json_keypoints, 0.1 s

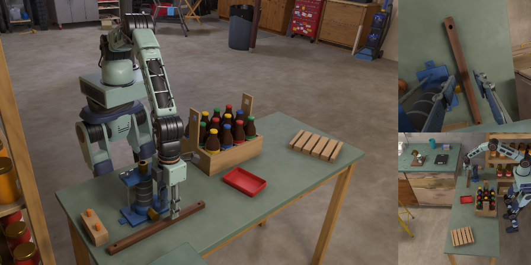R 616 -217 69, 1 0 -100, 99 -13 1, 46. Base. Camera 1206 -728 779, -60 64 -49, 71 70 5
{"arm": {"points": [614.9, -216.5, 188.9, 582.9, -212.3, 68.7, 648.3, -220.7, 69.2]}, "base": [0.0, 0.0, 0.000]}

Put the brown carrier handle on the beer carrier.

{"arm": {"points": [614.0, -216.9, 175.9, 582.4, -212.9, 55.7, 647.2, -221.2, 56.2]}, "base": [0.3, 0.1, 0.000]}
